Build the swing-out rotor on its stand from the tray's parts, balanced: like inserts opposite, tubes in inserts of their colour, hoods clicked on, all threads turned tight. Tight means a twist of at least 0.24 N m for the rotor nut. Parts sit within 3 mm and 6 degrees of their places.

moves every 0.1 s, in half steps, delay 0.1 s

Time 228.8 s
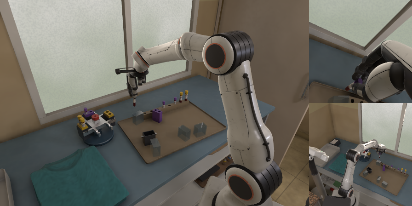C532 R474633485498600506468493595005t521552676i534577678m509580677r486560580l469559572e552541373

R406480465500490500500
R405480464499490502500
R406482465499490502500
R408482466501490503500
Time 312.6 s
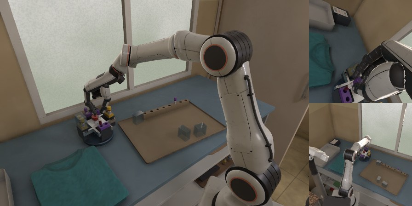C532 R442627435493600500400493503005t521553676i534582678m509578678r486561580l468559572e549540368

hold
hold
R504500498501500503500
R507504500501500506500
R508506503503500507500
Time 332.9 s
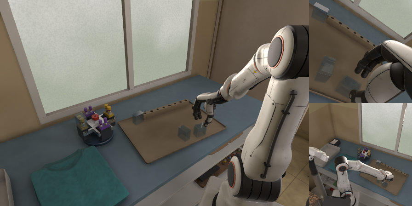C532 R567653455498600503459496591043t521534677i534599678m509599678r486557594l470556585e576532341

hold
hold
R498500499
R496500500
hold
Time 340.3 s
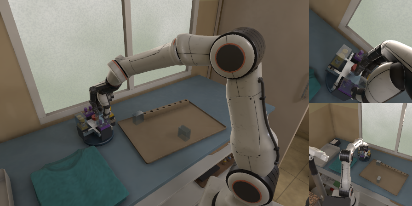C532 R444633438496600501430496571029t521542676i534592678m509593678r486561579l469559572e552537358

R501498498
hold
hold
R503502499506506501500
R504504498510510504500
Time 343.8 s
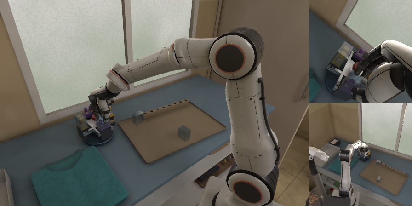C532 R444638438495600506433492574033t520540676i534594679m509594678r486561579l469559572e551537358

Rt500498500i500502500m500502500
Rt500497500i500503500m500503500
hold
Ri500502500m500501500r500498503l501498503
Rt501499500r500498505l500498504
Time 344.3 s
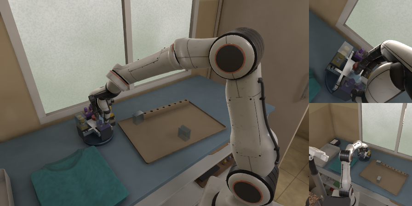C532 R444638438495600506433492574039t520537676i534597679m509598678r486561579l469559572e551537358

Ri500500499m500499500r500497510l501497508
Rr500498508l500499506
Rr500500505
R503496499r500500503l500500502
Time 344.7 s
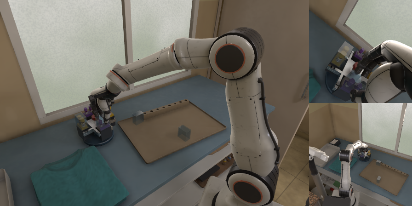C532 R444638438495600506433492574039t521536676i534597678m509597678r486558589l469556580e551537358

R504484500r500500503l501500502
R511470502l501500502
R540458504r500499502l501500502
R571458507t500496501i500504501m500504500r500499502l500500502
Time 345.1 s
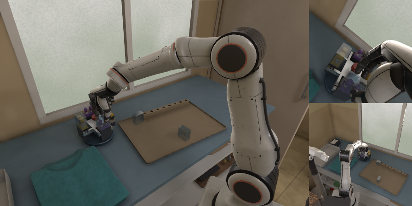C532 R445635438494600506433492574039t521536676i534597678m509597678r486558592l469556582e553536357

R593474509498502499500t500490501i500509501m500510500
R602496510t500487500i500512500m500513499l500499502
R605512509m500509500
R607518510
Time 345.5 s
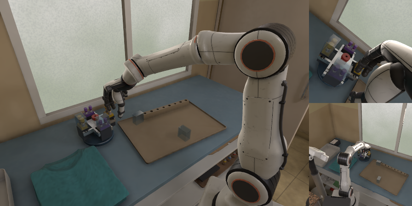C532 R463630440494600506434492575056t521528677i534605678m509606678r486557594l469556584e564533350

R607524510498502496500m500501500l501500500
R607526510
R606526512
R606526512498500496500
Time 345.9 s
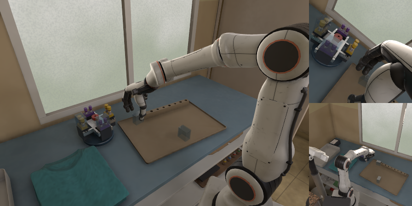C532 R485635442495600505434493575066t521523676i534610678m509610678r486557594l470555585e573532343

R604526511
R606526512498502496500
R606526512
R604528511498502496500
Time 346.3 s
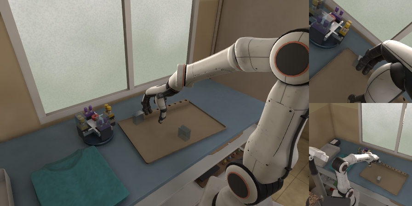C532 R508640445496600504435494575066t521523676i534610678m509610678r486557594l470555585e577532338

R605530509
R604530511498500496500
R600534510498500496500
R591536510498502496500
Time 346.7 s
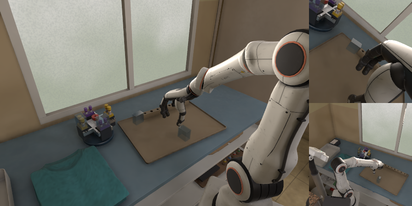C532 R533647447496600503435495576066t521523676i534610678m509610678r486557594l470555585e576532337

R562534506498502496500
R534526502
R513516501
R504506500
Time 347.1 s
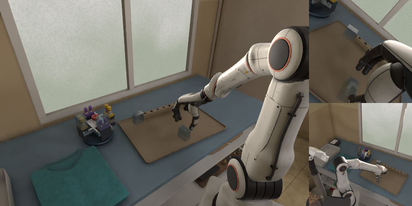C532 R544653448497600502436496576066t521523676i534610678m509610678r486557594l470555585e576532340

hold
hold
hold
hold
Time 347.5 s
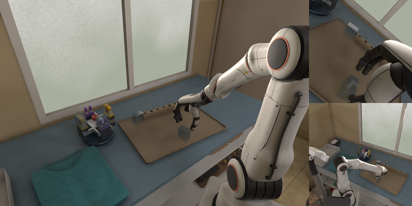C532 R545653449498600502436497576066t521523676i534610678m509610678r486557594l470555585e576532341

R498500499
hold
R498500499
hold
hold
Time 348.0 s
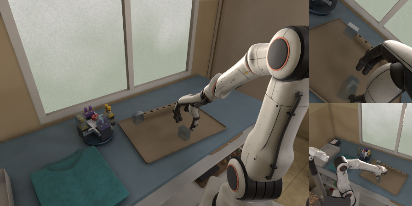C532 R544653449498600502436497576066t521523676i534610678m509610678r486557594l470555585e576532341

R500508500
R500520500
R500534500
R502542501
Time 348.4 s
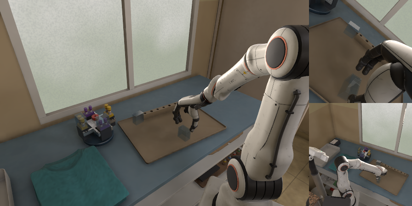C532 R544656449498600502435497576066t521523676i534610678m509610678r486557594l470555585e576532342

R500538500
R500524500
R500512500
hold
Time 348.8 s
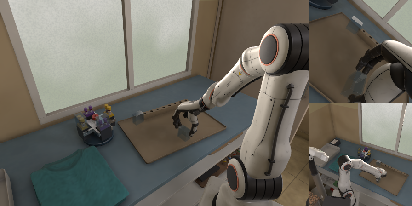C532 R544664449498600502436497576066t521523676i534610678m509610678r486557594l470555585e575532349

hold
Rt500503500i500498500m500498500
Rt500505500i500495500m500495500
hold
Rt500504500i500495500m500495500
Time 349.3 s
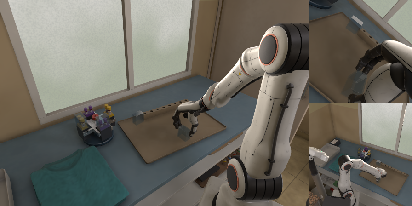C532 R544664449498600502436497576062t521525676i534608678m509608678r486557594l470555585e575532349

Rt500503500i500496500m500495500
Rt500499500i500496500m500495500
Rt501505500i500498500m500498500r500500499
Rt502519497i499493499m500493498r500501496l500501497
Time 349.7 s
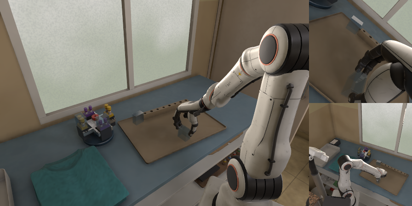C532 R544664449498600502436497576055t521526676i534603678m509603678r486557594l470555585e575532349

Rt503532493i498488497m500489496r500500496l501500496
Rt503534492i498485497m500486495r500500496l501501496
Rt502534491i498482496m499483494r500500496l501501496
Rm499483495r500500496
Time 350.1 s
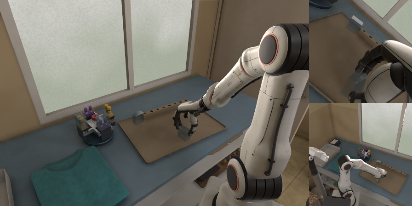C532 R544664449498600502436497576052t522529676i533603678m509603678r486557590l470556581e575532349

Rr500501496l500501497
Rr500501496l500501497
hold
R498496499r499501496l500501497
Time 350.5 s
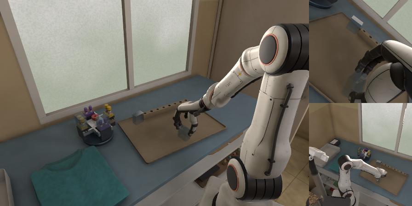C532 R544664449498600502436497576051t521529676i533602678m509602678r486558585l470557577e575532349

R493484500
R483470501r499501497l500501497
R456456506
R429446512500498500500r500502498
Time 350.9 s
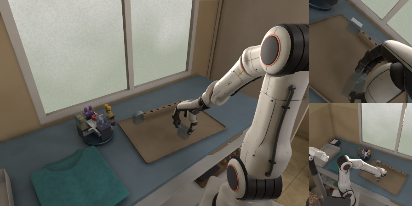C532 R543661449498600502436497576051t521529676i533602678m509603678r486559581l469559574e575532347

R411444515
R404446518500498500500
R402450517
R401452516501496503500
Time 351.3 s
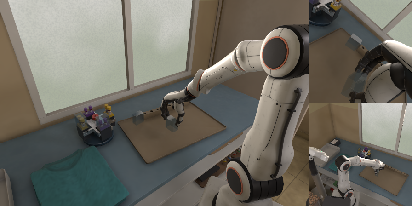C532 R525650452499600502435498576051t521529676i533602678m509603678r486560580l469559573e574532345

R399454515
R399454515501498503500
R399454515501498503500
R399454515
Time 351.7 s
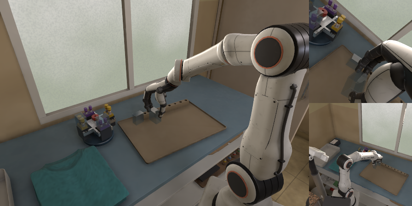C532 R500638456499600502433498574051t521529676i533602678m509603678r486560580l469559573e570532351

R399454515501498503500
R399454515501496503500
R401456516
R401456516
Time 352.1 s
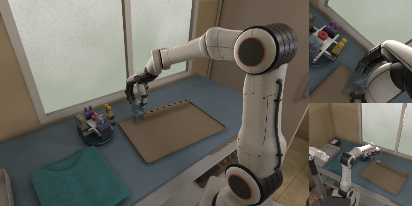C532 R481630459499600501432498573051t521529676i533602678m509602678r486560580l469559573e564534357

R399456515501498503500
R399460515
R401472516502498504500
R409488514502496504500
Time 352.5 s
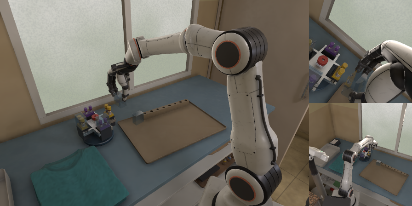C532 R459621462499600501431499572051t521530676i533602678m509603678r486560580l469559573e554538365

R439508507
R473520502
R496516500
hold
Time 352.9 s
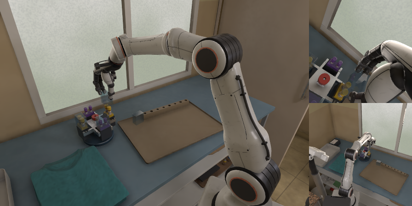C532 R444622464499600501430498571051t521530676i533602678m509603678r486560580l469559573e545543371

hold
hold
hold
hold
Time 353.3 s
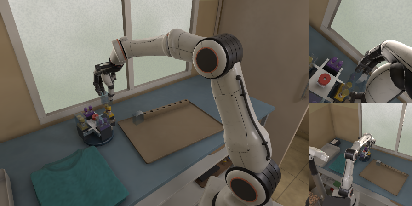C532 R444623464497600502430497571051t521530676i533602678m509603678r486560580l469559573e545543371

hold
R504498498
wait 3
R503502499497502501500
R503508499496502500500
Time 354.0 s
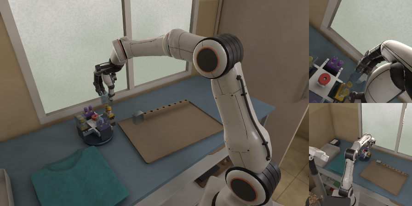C532 R445623464497600501430497571051t521530676i533602678m509603678r486560580l469559573e545543371

R502522501
R501532498
R501538498
R502536497t501533492r499501499
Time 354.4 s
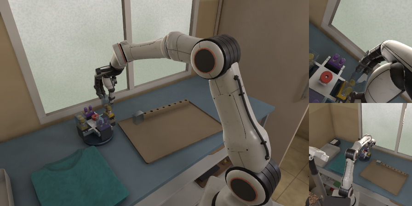C532 R444628464498600500430499572051t521530676i533602678m509603678r486560580l469559573e544544372

R503528499
R503518499
R503508499
hold
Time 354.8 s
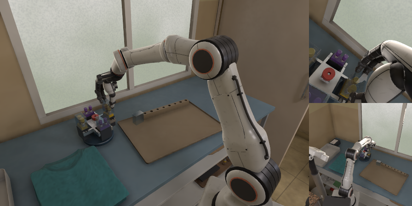C532 R445635464498600500430499572051t520529676i533602678m509603678r485561579l469559572e543544373

hold
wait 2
R501498498500502500500
R499502497500504500500
R498506499t503534492i499484497
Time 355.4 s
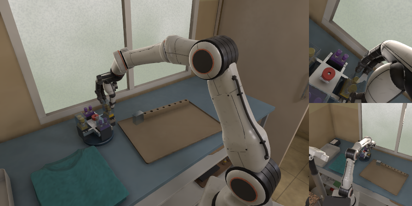C532 R444635464498600500431498573051t520529676i533602678m509603678r485561579l469559572e543544373

R500508500
R503508499
R504510498
R502510497
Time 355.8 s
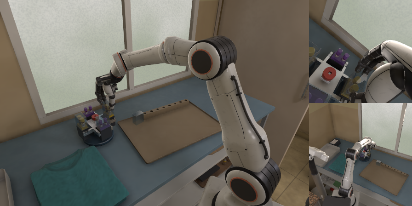C532 R444637464498600500431499573051t520529677i534602678m509603678r485561579l469559572e543545373

R501510498
R501510498
R503510499
R504514498
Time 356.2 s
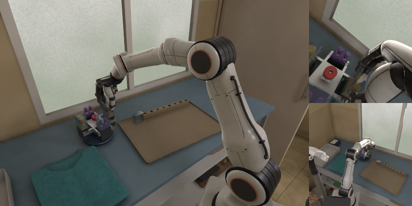C532 R444638464497600500431498573051t520529677i534602678m509603678r485561579l469559572e542545374

R504518498t504534491
R504522498
R501528498
R502532497
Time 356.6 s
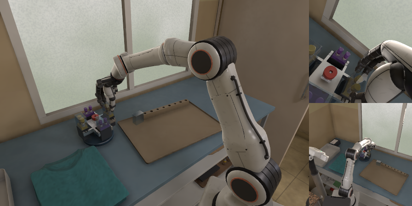C532 R444639464497600501431497573051t520529676i534602678m509602678r485561579l469559572e542545374

R503500499500500500500
R503500499498500499500
hold
hold
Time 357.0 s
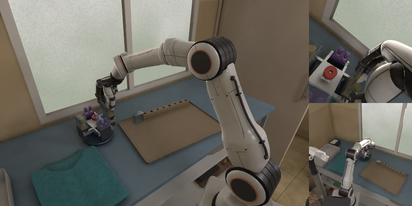C532 R444639464497600500431498573051t521529676i534602678m509602678r485561579l469559572e542545374

hold
hold
R504496498
R504494498
hold
R501494498
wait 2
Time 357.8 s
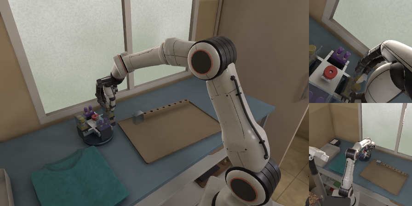C532 R444639464497600500431498573052t521529676i534602678m509602678r485561579l469559572e543545374

R503498499
R503502499t502526494i498487497m500487496
Rt501509499i499496499m500496499
Rt500499500i500501500m500501500l500500501
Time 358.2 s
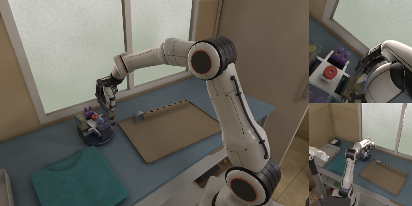C532 R444639464497600500431498573053t520528677i534602678m509603678r485561579l469559572e543545374

Rt500499500i500502500l500500501
Rt500499500i500502500m500502500l501500500
Rt500499500i500502500m500502500l501500500
Rt500497500i500504500m500505500
Rt500496500m500503500
Rt500497500r500500501
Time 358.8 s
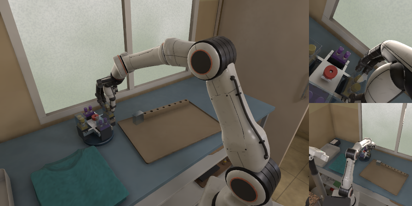C532 R444639464497600500431498573061t520525677i534607678m509607678r485561579l469559573e543545374

R501498498t501500500r500499502l500499502
Rr501497509l501496505
Rt501502500r500498506l501498506
Rr500499504l501499504
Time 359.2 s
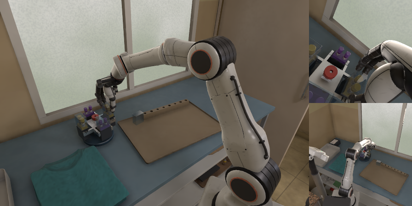C532 R444639464497600500431498573063t521524677i534608678m509608678r486558586l469556577e543545374

Rr500498505l501500502
Rl501500502
R503496499l501500502
R503484499r500500503l500500502
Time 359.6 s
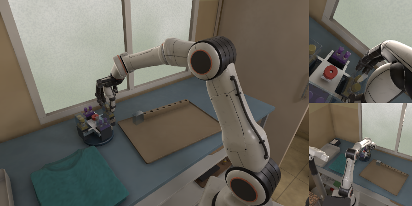C532 R444639464497600500431498573062t521525677i534608678m509608678r486556591l470556580e543545374

R506468501l500500502
R522450509r500501502l500500502
R543446518t500503500i500497500m500497500l501499503
R567472528t500505500i500495500m500495500r500501501
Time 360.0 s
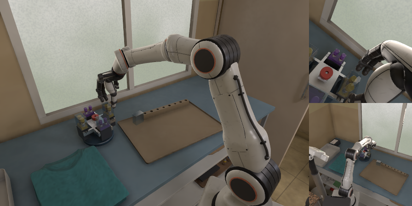C532 R449630466497600500431498573061t521525677i534608678m509608678r486557593l469556583e546543372

R582506535500500500500t500505500i500495500m500495500
R585534537503500499500t500504500i500495500m500495500
R582542535t500504500i500495500m500495500
R579550533t500504500
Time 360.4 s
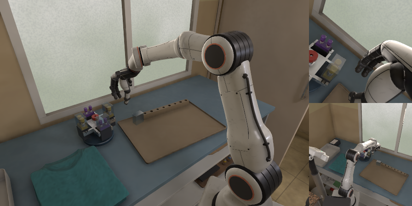C532 R464634473497600502431497573050t521530677i534602678m509602678r486557594l470555584e551541372

R576556533
R566562527502500501500t500510498i499495499m500495498r500500497l500501498
R554564522t500501500i499500500m500501500r499500500l500500501
R535552512i500501500m500501500r500500501l500500501
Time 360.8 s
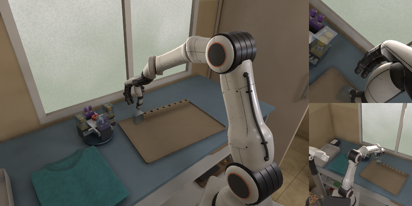C532 R480649481496600502431496572037t522538676i533596678m509596677r486557592l470556583e555542377

R516534505501500498500r500500501
R506518499
hold
R501498498
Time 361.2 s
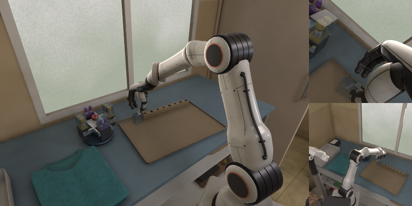C532 R482654482497600502431496572043t521534677i534599678m509599678r486557594l469555585e555543379

hold
hold
R501506498
R501516498
R499534497500502500500
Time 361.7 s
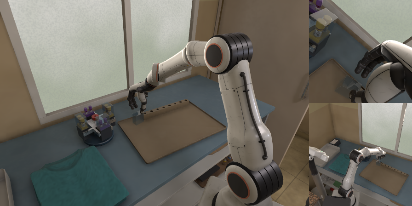C532 R482655482497600503431496572043t521534677i534599678m509599678r486557594l469555585e554543380

R499542497
R502538497
R501522498
hold
